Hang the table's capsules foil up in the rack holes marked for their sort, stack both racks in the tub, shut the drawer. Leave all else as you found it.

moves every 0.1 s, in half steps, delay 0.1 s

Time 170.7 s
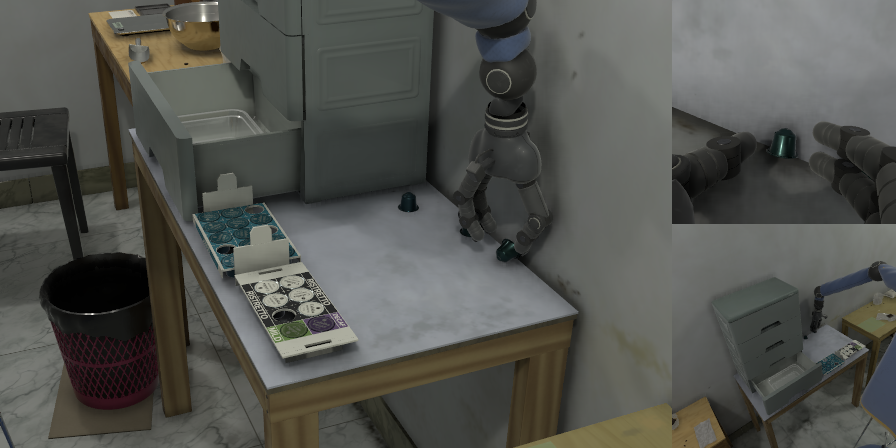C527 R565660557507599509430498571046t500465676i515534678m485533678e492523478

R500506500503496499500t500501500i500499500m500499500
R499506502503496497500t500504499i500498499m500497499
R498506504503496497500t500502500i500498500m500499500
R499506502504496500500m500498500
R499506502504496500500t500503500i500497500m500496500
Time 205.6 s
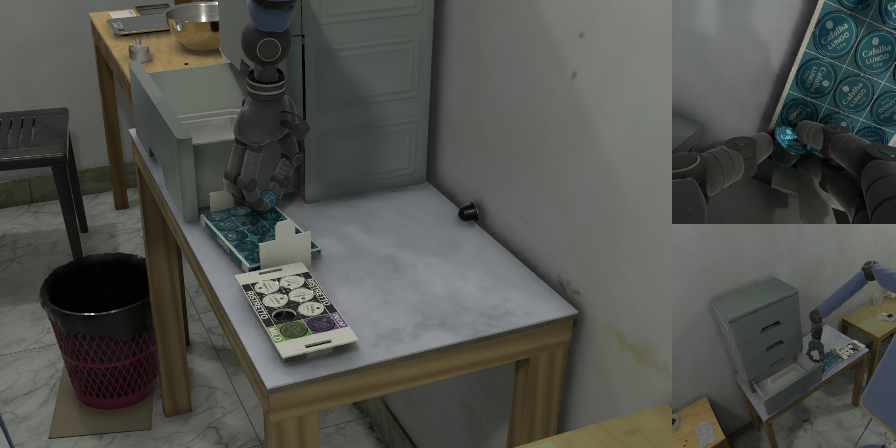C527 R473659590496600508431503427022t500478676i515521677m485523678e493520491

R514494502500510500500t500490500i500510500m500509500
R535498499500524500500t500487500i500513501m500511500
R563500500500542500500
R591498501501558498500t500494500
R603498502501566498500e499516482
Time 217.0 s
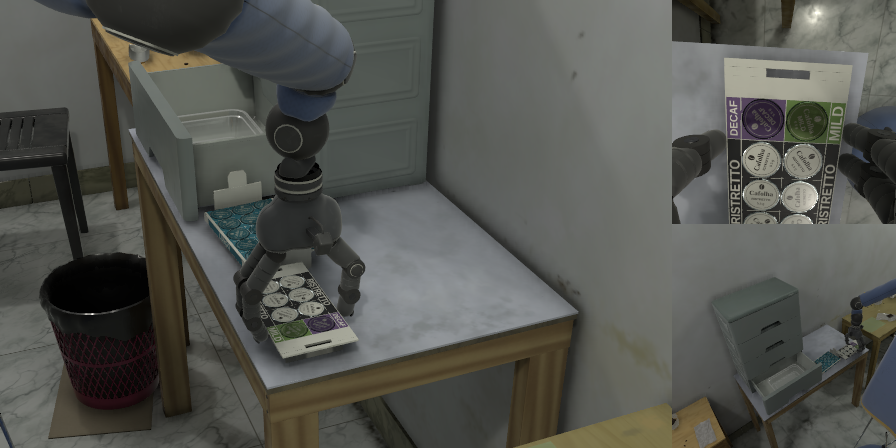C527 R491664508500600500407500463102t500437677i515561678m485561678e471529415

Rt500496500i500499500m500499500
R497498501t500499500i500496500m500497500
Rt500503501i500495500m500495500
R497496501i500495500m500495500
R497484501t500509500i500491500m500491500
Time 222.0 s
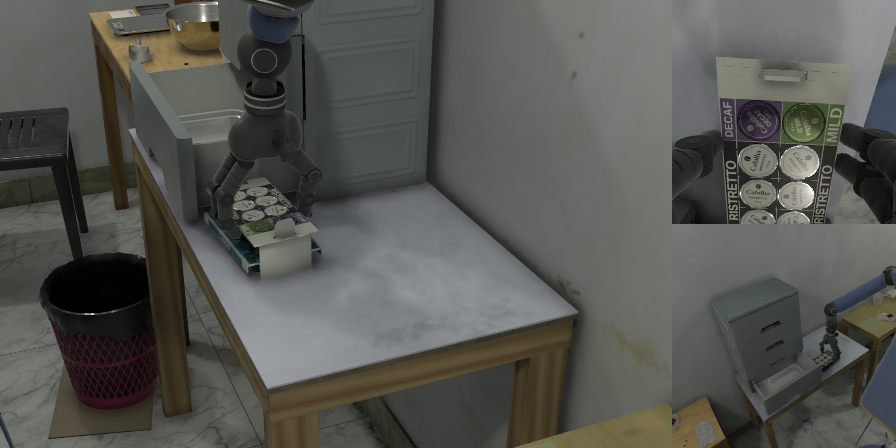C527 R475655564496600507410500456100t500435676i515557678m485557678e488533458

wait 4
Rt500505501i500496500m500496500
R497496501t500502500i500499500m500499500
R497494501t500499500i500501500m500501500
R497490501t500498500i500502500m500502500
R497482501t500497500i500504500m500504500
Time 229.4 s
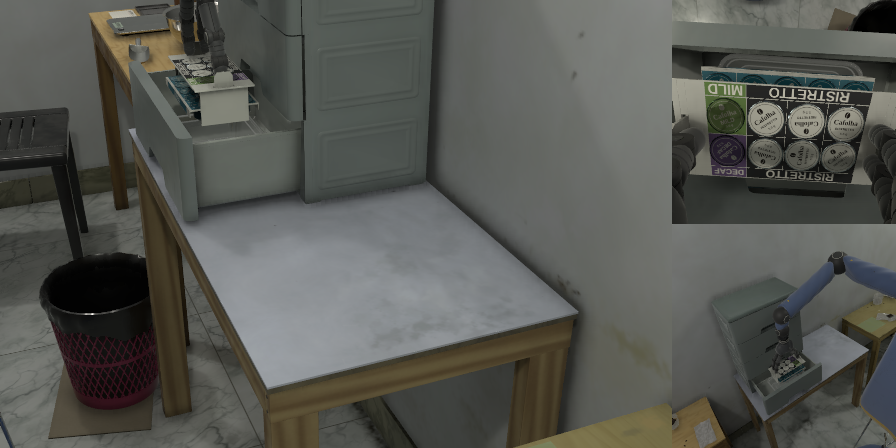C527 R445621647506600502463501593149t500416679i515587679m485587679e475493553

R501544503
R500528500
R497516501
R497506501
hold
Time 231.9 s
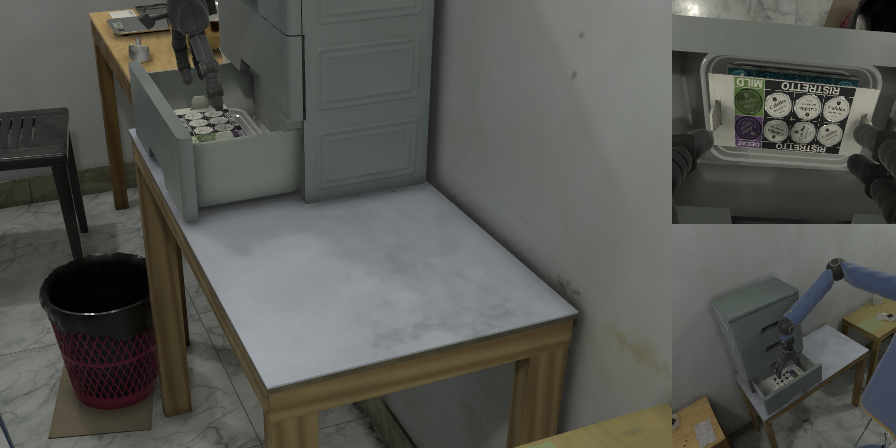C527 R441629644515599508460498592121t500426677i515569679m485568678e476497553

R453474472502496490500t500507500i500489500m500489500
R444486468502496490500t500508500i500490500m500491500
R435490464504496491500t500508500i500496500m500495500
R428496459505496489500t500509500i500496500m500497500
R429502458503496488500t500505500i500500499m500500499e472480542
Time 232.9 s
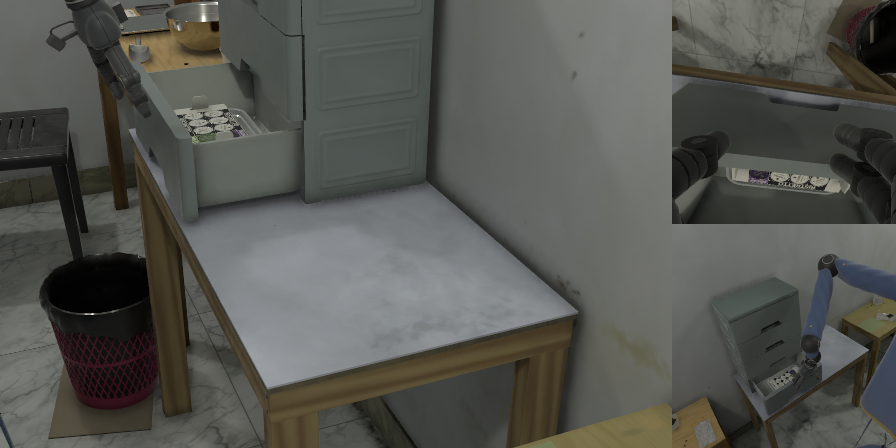C527 R413632627530594516454500589089t500442677i515553678m485553678e464490570

R502554501
R509540504m500504500e515556489
R506520502501500498500e514540486
R500506500
hold
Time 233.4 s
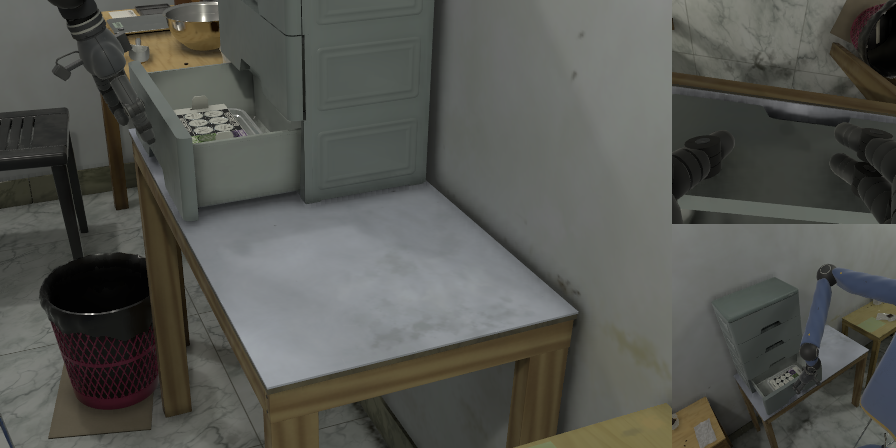C527 R415642627531594515455500589090t500443677i515555678m485555678e465501570

hold
R499498502
R503498503
R507498503
R513498505
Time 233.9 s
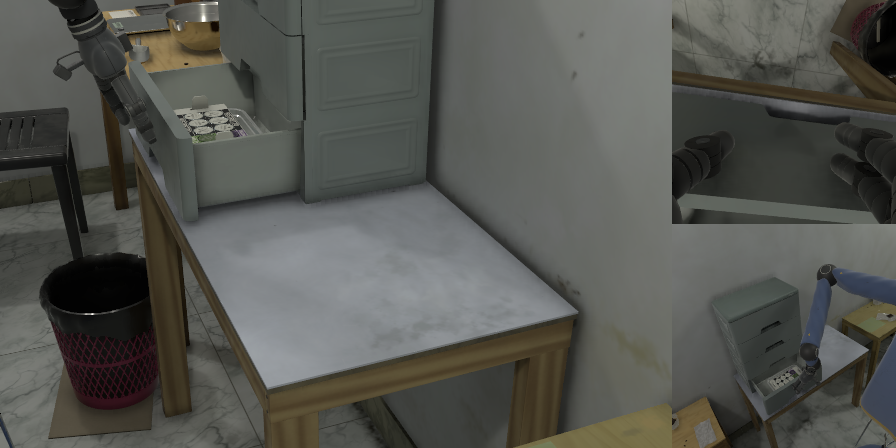C527 R416642628531594515455500589090t500443677i515555678m485555678e466501570

R516498509
R520498510
R529498514
R540498519
R545500521m500502501
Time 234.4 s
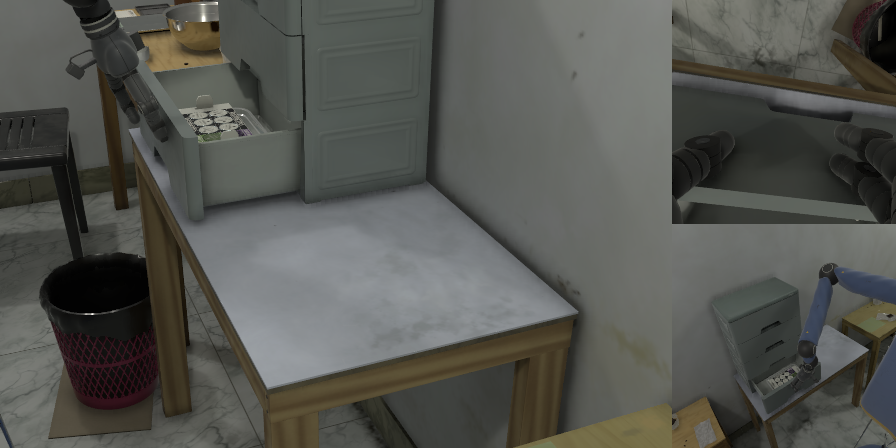C527 R421642630530594515453501588090t500443677i515555678m485554678e469501565

R549500523e516498476
R551500523e512494481
R553500524
R553500524m500502500
R557498526
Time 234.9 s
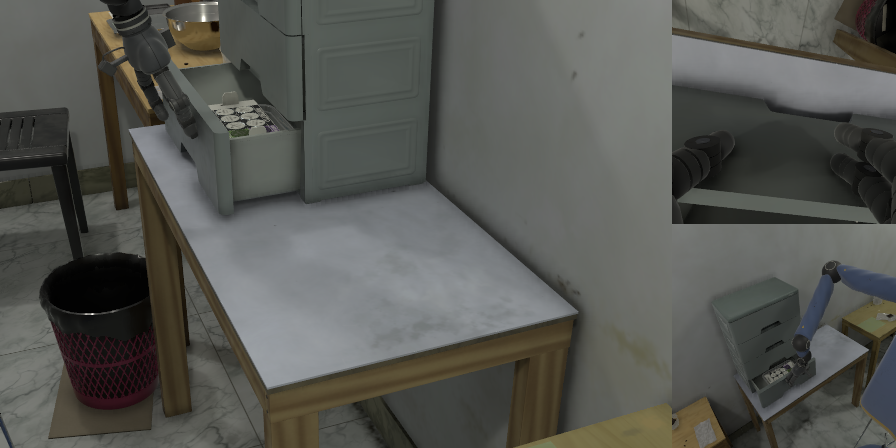C527 R434642636530594516453500588090t500443677i515555678m485555678e472500560

R557498526
R557498526e508498486
R553500524e507500488
R549500523e507504488
R544500520501504498500e506506490
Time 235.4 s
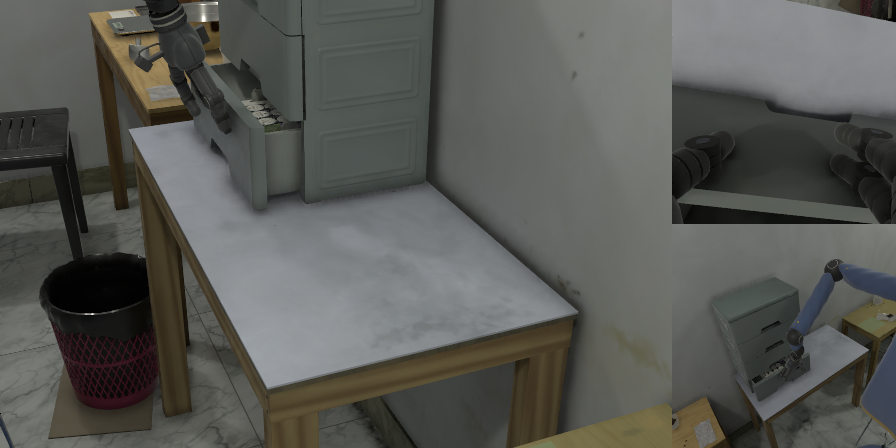C527 R448642641530594516453500588090t500443677i515555678m485555678e474500556

R540500519e502502496
R536498517
R531498515
R525496513
R520498510
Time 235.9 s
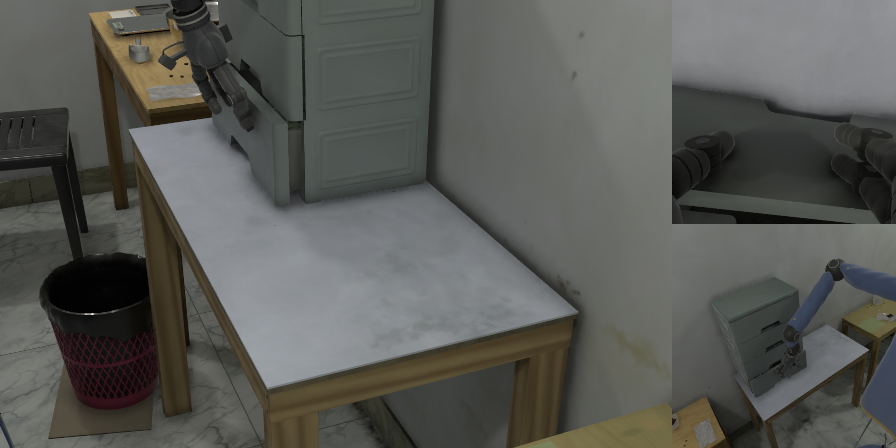C527 R456642644530594516453500588091t500443677i515555678m485556678e475500554

R514498508
R510498506
hold
hold
Rm500500501
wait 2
R508498506m500499500
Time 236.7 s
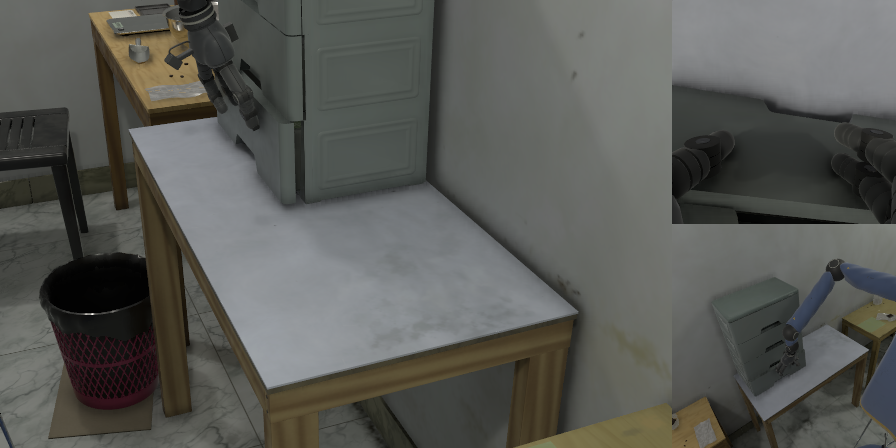C527 R457642645530594516453500588091t500443677i515555678m485556678e475500554

R512498507
R512498507
R510498506
R510498506
R508498506
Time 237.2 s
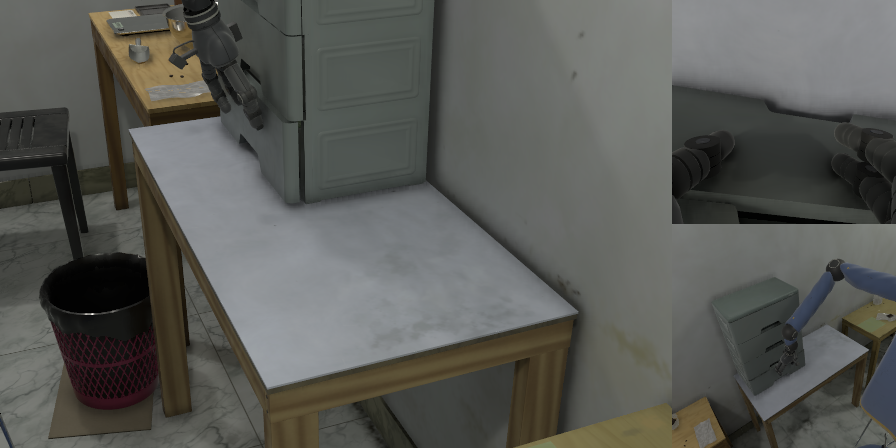C527 R459642646530594516453500588091t500443677i515555678m485556678e476500554

R508498508m500498500
R508498508
R508498506
R508496506
R508496506
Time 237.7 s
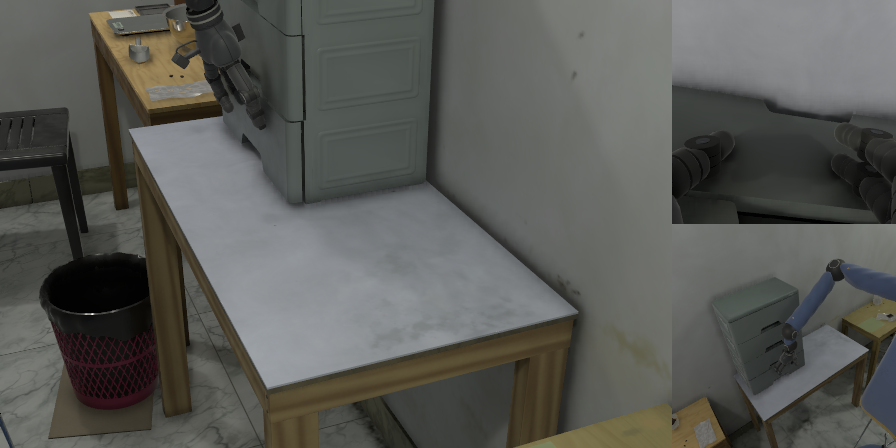C527 R460642646530594516453500588090t500443677i515555678m485556678e476500553

R510498506m500498501
hold
R508498506
R508498506
R510498506
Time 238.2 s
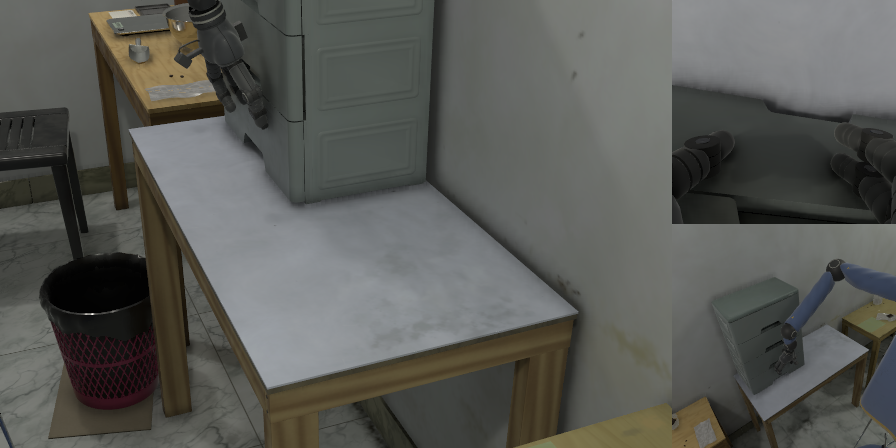C527 R461642647529594516452500588090t500443677i515555678m485556678e476501553

R512498507
R514498508
R516498509m500498500
R497498501501502498500t500500499
hold
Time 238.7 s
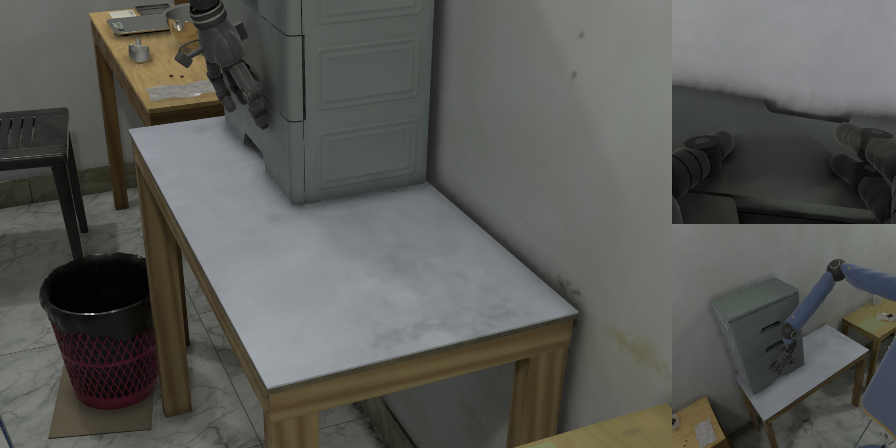C527 R461642647529594516452500588090t500443677i515555678m485555678e476501553

hold
hold
Rt500500501
Rm500500501
R492496499501504498500t500502501m500499500
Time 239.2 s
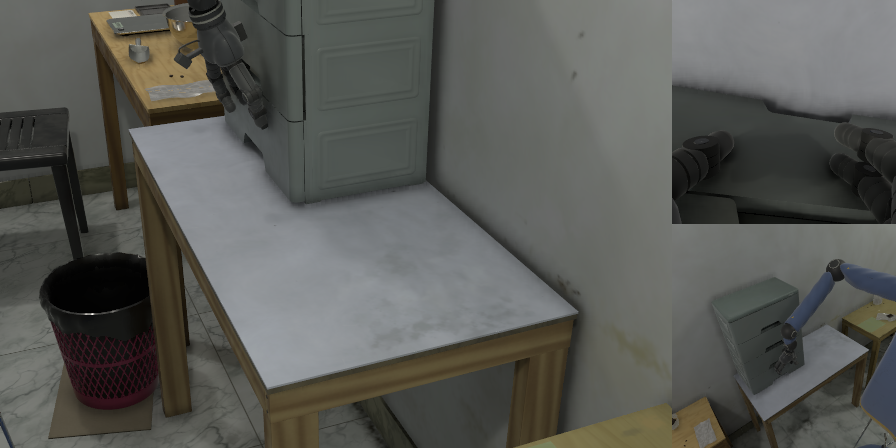C527 R461642647530594516452500588090t500443677i515555678m485555678e476501553

R479496493t500511500i500493500m500493500
R466494484t500520498i500486499m500486499
R458488472t500525496i500480498m500481498
R457476458t500495500i500501500m500502500e505482489
R457458441e507462479
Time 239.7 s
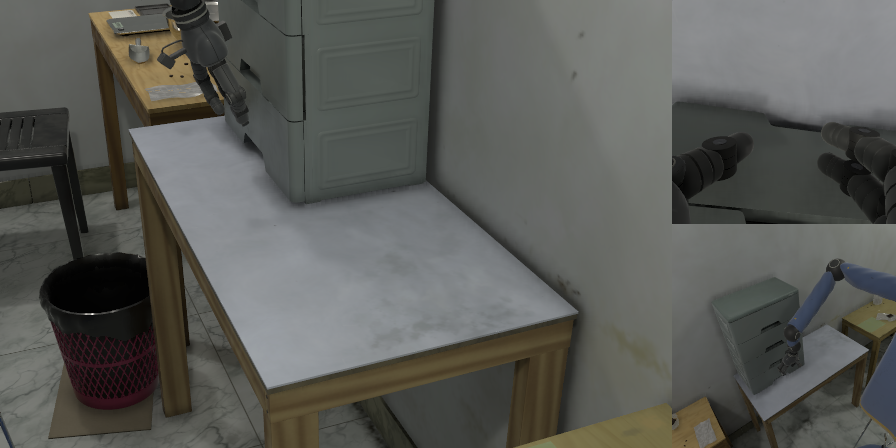C527 R454641642530594516454500589054t500464675i515540677m485540677e476500553

R455444425
R454440418
R452438417
R451436415e506448464
R451438415e500444470
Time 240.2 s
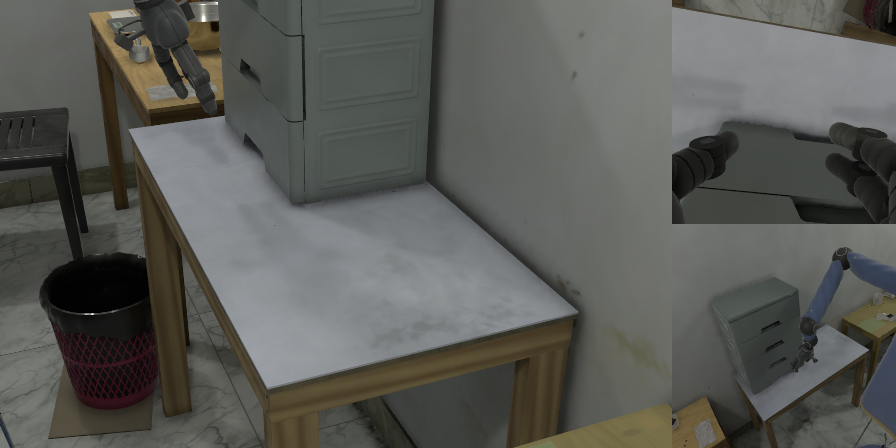C527 R440623618531594517454499589080t500448677i515550678m485550678e479484542

R453440420e500448468
R460450434e497458475
R472464454
R483480473
hold
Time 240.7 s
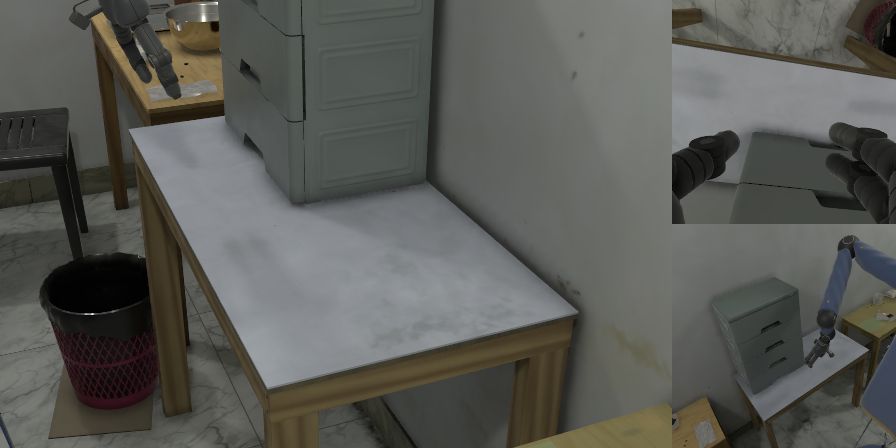C527 R431612602531594517454499589080t500448677i515550678m485550678e478474536

hold
hold
hold
hold
hold
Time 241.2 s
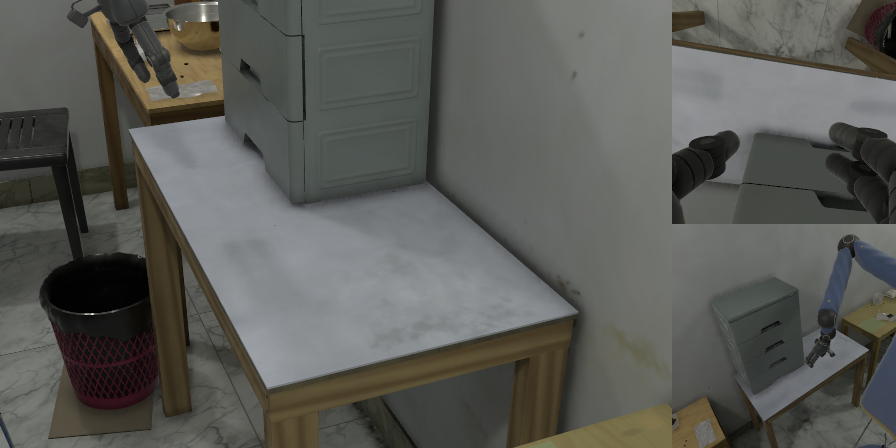C527 R432612602530594516454500589080t500448677i515550678m485550678e478473536

hold
hold
hold
hold
hold
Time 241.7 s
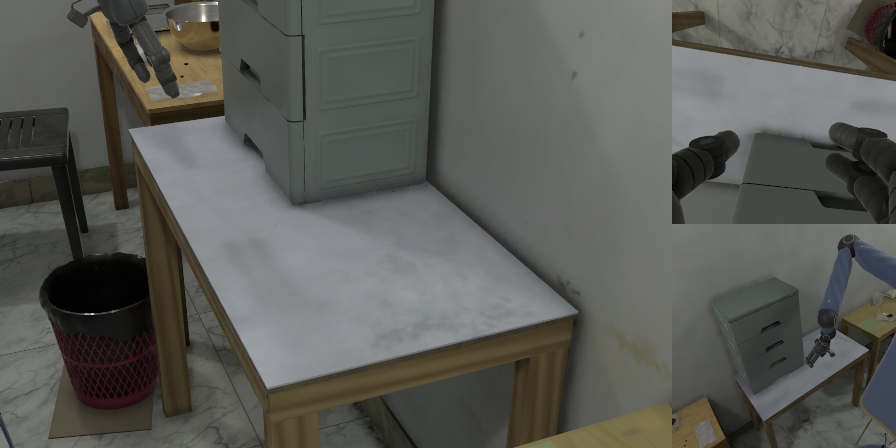C527 R432612602530594516454500589080t500448677i515550678m485550678e478473536

done
